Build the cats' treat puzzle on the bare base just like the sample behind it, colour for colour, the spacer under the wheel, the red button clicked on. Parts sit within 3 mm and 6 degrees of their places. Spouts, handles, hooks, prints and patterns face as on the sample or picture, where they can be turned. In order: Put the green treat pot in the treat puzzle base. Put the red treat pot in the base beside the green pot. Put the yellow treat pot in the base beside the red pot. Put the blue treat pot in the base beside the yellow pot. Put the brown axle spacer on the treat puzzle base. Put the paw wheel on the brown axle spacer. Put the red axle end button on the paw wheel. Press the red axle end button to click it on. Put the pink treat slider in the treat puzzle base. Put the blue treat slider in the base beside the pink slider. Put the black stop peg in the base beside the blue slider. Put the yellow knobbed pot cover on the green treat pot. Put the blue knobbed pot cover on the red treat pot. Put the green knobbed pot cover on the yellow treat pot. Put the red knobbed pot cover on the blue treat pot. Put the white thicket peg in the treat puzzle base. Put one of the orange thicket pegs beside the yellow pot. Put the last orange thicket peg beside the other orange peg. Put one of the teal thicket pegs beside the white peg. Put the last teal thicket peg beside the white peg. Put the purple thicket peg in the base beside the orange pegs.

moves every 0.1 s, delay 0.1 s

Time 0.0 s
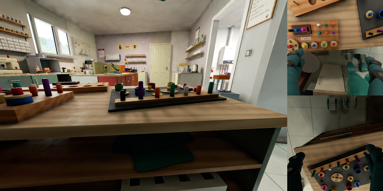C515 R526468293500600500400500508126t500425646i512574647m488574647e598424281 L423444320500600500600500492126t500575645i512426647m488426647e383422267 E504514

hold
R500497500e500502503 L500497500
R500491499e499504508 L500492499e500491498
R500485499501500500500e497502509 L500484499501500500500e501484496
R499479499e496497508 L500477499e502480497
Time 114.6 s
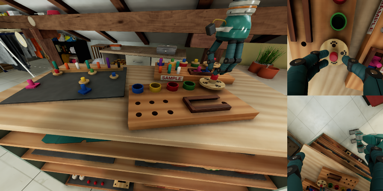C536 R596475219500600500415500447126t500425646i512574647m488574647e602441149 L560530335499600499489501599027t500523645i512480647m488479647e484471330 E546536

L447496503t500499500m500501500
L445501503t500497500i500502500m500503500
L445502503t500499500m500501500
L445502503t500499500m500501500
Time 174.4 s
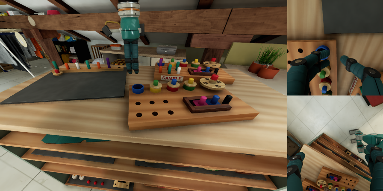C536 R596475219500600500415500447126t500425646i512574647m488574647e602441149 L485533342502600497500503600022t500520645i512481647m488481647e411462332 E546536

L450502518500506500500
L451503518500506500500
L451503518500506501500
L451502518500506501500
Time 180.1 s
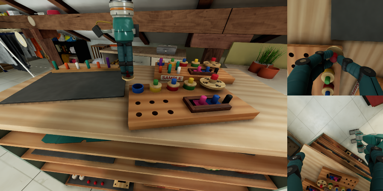C536 R596474219500600500415500447126t500425646i512574647m488574647e602441149 L489533332500600499490501599007t500512645i512488646m488488646e415465334 E546536

L517510493
L510512496
L504508498
hold
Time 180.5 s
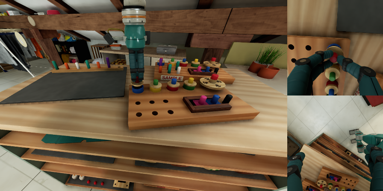C536 R596474219500600500415500447126t500425646i512574647m488574647e602441149 L495537330500600499489501599007t500512645i512488646m488488646e419470336 E546536

hold
L500501500498500499500
L500502500497500498500
L500503501498500498500
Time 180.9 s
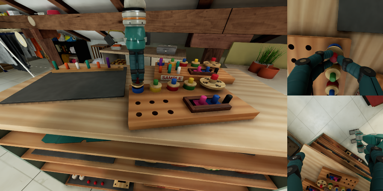C536 R596474219500600500415500447126t500425646i512574647m488574647e602441149 L495538330502600497489503599007t500512645i512488646m488488646e419470335 E546536

L500505501
L500506500
L500505500
L500503500
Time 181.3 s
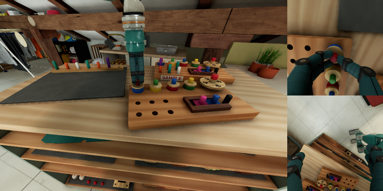C536 R596474219500600500415500447126t500425646i512574647m488574647e602441149 L495540330503600496489504599007t500512645i512488646m488488646e418471335 E546536

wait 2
Lt500493497i500506498m500506498
Lt500498499i500502499m500502499
Lt500501500i500499500m500499500
Lt500502500i500498500m500498500
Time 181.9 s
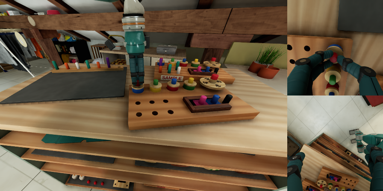C536 R596474219500600500415500447126t500425646i512574647m488574647e602441149 L495540330503600496489504599008t500513645i512488646m488488647e418471335 E546536

Lt500503500i500497500m500497500
Lt500504500i500496500m500496500
Lt500506500i500493500m500494500
Li500495500
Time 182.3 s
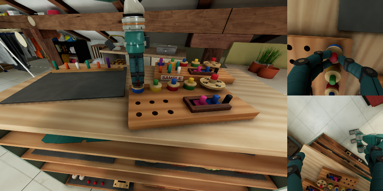C536 R596474219500600500415500447126t500425646i512574647m488574647e602441149 L495540330503600496489504599015t500516645i512484646m488485647e418471335 E546536

Li500498500m500497500
hold
L500499500
L500493500
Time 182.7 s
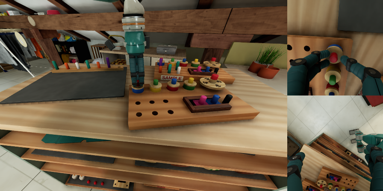C536 R596474219500600500415500447126t500425646i512574647m488574647e602441149 L495540330503600496489504599022t500520645i512481646m488481647e418471335 E546536

L497485502i500499500
L486481510t500497499i500502500m500503499
L474481518t500499500i500501500m500501500
L464487524t500497499i500502499m500503499
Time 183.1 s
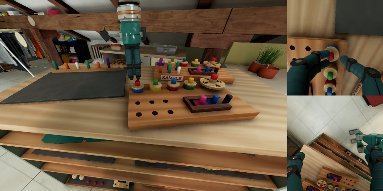C536 R596474219500600500415500447126t500425646i512574647m488574647e602441149 L489533334503600497489504599020t500519645i512482646m488482646e412464333 E546536

L459495528t500494498i500505499m500505499
L458500529500500501500t500501501i500500501m500500501
L457501530i500499501m500498501
L457501530
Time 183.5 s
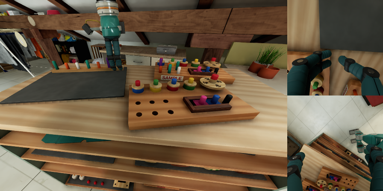C536 R596474219500600500415500447126t500425646i512574647m488574647e602441149 L471532347503600496489504599017t500518645i512483646m488483647e401451325 E546536

L457500530501500501500
L457500529
L458500529
L457501530
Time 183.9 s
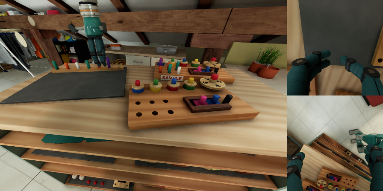C536 R596474219500600500415500447126t500425646i512574647m488574647e602441149 L452532360502600497489503599020t500519646i512482647m488482647e397442319 E546536

L457501530
L457501530501500501500
L457500530
L458501530
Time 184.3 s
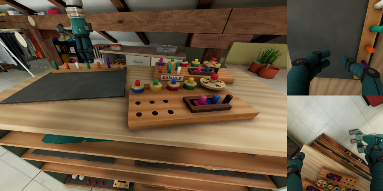C536 R596474219500600500415500447126t500425646i512574647m488574647e602441149 L433532373502600498488502599020t500519646i512482647m488482647e396439318 E546536

L458501530
L457501530501500501500
L457502529
L461505527
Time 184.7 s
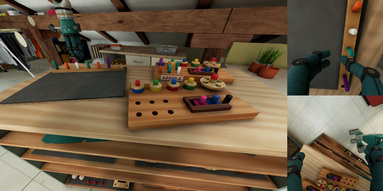C536 R596474219500600500415500447126t500425646i512574647m488574647e602441149 L414533386502600498488502599020t500519646i512482647m488482647e396445320 E546536

L467509524
L478512517501500501500
L488513509
L495508503
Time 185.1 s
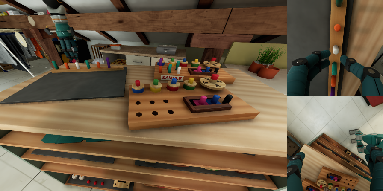C536 R596474219500600500415500447126t500425646i512574647m488574647e602441149 L404538394502600499489501599020t500519646i512482647m488482647e397454323 E546536

hold
hold
L500506501
L500513501t500495500i500504500m500505500
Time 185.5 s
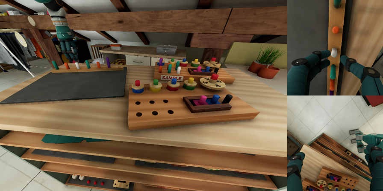C536 R596474219500600500415500447126t500425646i512574647m488574647e602441149 L403540394501600499488501599020t500519646i512482647m488482647e397455324 E546536

L500514501t500494500i500505500
L500512500i500505500m500506500
L500507500t500494500i500505500m500506500
Lt500494500i500505500m500506500
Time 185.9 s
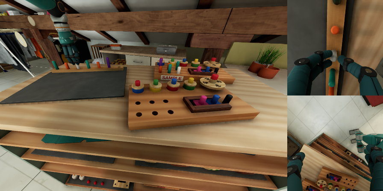C536 R596474219500600500415500447126t500425646i512574647m488574647e602441149 L403545394501600499488501599009t500513646i512487647m488488647e398458325 E546536

L500500500t500499500i500505500m500501500
Lt500497498i500502499m500503498
L500499500t500493496i500504497m500506497
L500497500t500490495i500505497m500507497
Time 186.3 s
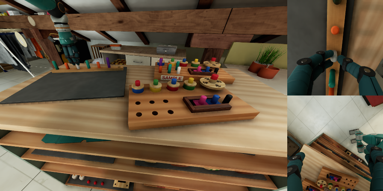C536 R596474219500600500415500447126t500425646i512574647m488574647e602441149 L403544394501600499488501599006t500512646i512489647m488489647e398458325 E546536

L500490500t500492497m500505498
L501483499m500506498
L506475495
L515472488
